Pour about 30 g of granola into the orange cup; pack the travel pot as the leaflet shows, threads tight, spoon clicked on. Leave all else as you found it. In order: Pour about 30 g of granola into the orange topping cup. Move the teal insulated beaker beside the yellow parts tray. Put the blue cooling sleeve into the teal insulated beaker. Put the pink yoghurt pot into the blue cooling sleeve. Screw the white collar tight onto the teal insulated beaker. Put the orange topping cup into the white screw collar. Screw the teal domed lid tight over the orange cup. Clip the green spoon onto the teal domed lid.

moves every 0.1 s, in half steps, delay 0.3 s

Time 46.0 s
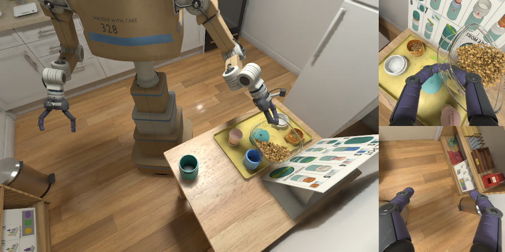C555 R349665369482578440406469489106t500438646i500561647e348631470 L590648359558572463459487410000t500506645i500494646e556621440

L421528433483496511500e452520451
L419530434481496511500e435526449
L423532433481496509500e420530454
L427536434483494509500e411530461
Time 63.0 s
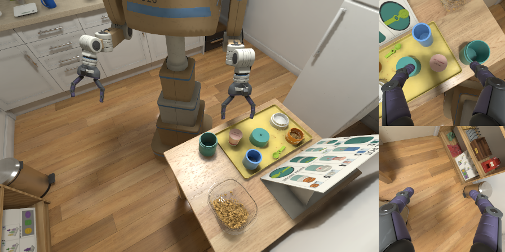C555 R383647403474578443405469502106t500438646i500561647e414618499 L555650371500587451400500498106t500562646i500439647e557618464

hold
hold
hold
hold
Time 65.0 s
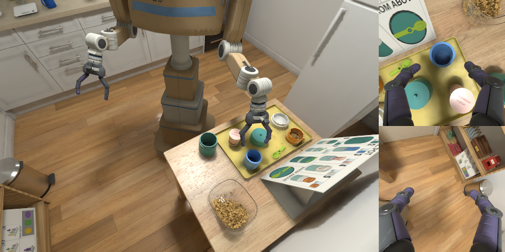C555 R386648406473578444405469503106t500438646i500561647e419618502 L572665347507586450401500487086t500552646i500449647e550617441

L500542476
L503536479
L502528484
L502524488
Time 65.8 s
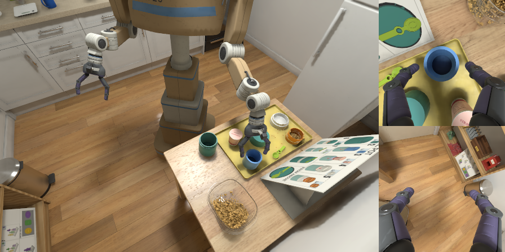C555 R386648406473578444405469503106t500438646i500561647e419618502 L573678340507587450401500487088t500553646i500448647e551614433

hold
Lt500485500i500511500
hold
Lt500488500i500511500
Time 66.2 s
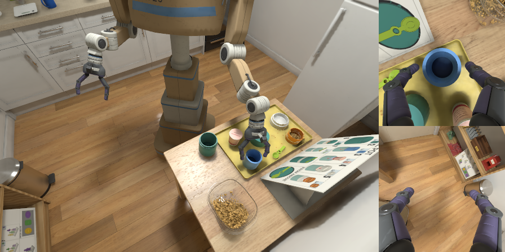C555 R386648406473578444405469503106t500438646i500561647e419618502 L573680338507586450401500487088t500553646i500448647e551614431

Lt500506500i500500499
Lt500498500i500514499
Lt500482497i500534492
Lt500464490i500552480
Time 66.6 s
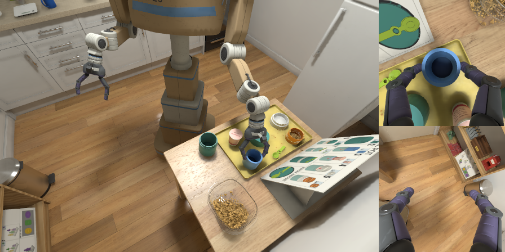C555 R386648406473578444405469503106t500438646i500561647e419618502 L573680338507586450401500487067t500541646i500457647e551614431

Lt500464490i500549480
Lt500460488i500552478
Lt500463489i500550479
Lt500465490i500549481
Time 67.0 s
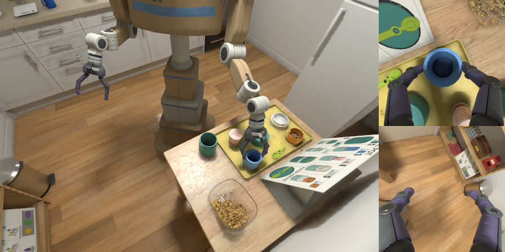C555 R386648406473578444405469503106t500438646i500561647e419618502 L573680339507587450401500487063t500542646i500462646e551614431

Lt500466491i500547482
Lt500467491i500546483
L496484503500502500500t500468492i500544484
L495460505500506500500t500469492
L483436509500512500500i500544485e500506516
L468420515500518500500i500543485
L453420521502520500500
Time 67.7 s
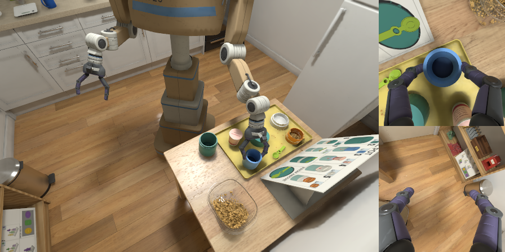C555 R386648406473578444405469503106t500438646i500561647e419618502 L573679338506586450401500488063t500541646i500462646e551614432

L438430528502520502500
L424442532502520502500
L416454535500520500500
L413464538500520500500
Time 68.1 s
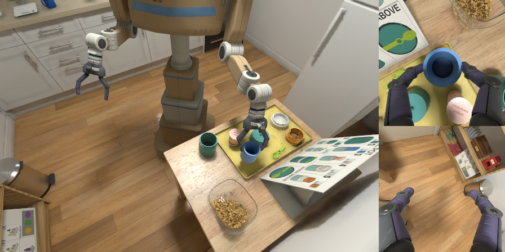C555 R386648406473578444405469503106t500438646i500561647e419618502 L567665341501587450400500499063t500541646i500462646e550615437

L411474538500522502500
L411484538500522502500
L409490538500520500500
L415498537498518500500
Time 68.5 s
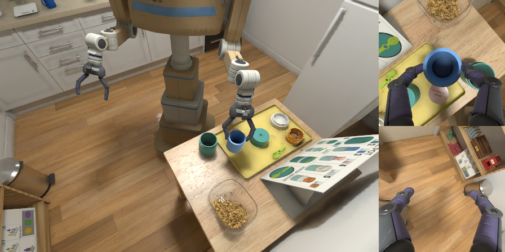C555 R386648406473578444405469503106t500438646i500561647e419618502 L549655349494587451401500513063t500541646i500462646e550617444

L432506531498516502500
L456508519500512502500
L481502509
hold
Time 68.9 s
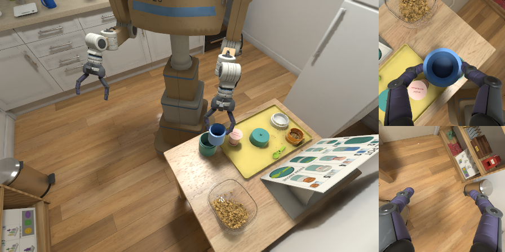C555 R386648406473578444405469503106t500438646i500561647e419618502 L530653356487587452404501527063t500541646i500462646e552618449

hold
hold
hold
hold
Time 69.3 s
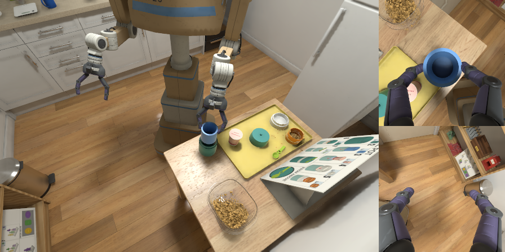C555 R386648406473578444405469503106t500438646i500561647e419618502 L524655359484587453405500532063t500541646i500462646e551618450

L503498504
hold
hold
hold
L502506500
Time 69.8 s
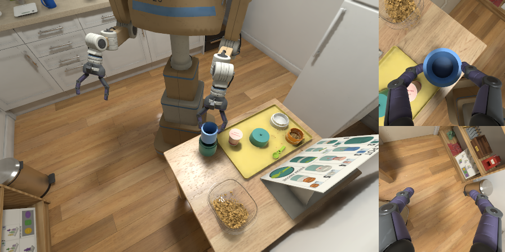C555 R386648406473578444405469503106t500438646i500561647e419618502 L524655359484587453405500533063t500541646i500462646e551618450

L502514498
L502520500
L500524502e493500509
L500532502e491500509
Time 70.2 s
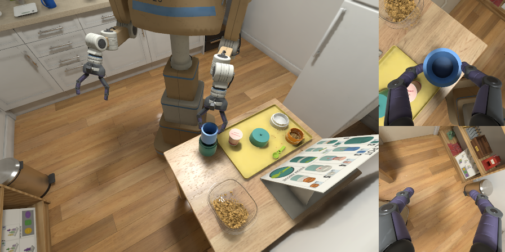C555 R386648406473578444405469503106t500438646i500561647e419618502 L524656359484587453405500532063t500541646i500462646e550618451

L501542504e487500510
L501546504e487498508
L500542502e489498506
L502532502e492498503
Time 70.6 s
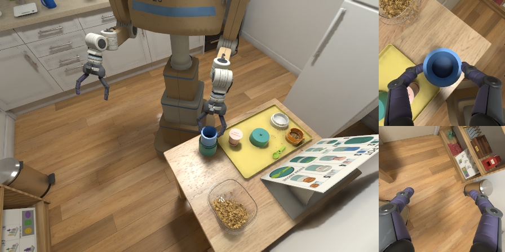C555 R386648406473578444405469503106t500438646i500561647e419618502 L524663358484587453405500533063t500541646i500462646e548618452

L502520502e496500501
L502508502
L500500502
hold
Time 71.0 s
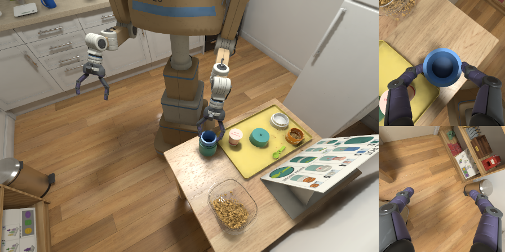C555 R386648406473578444405469503106t500438646i500561647e419618502 L524672358484587453405500532063t500541646i500462646e545618453

hold
Lt500477496i500534491
Lt500492499i500512498
Lt500501500i500499500
Lt500503500i500497500
Lt500505500i500496500
Lt500506500i500493500
Lt500503500i500494500
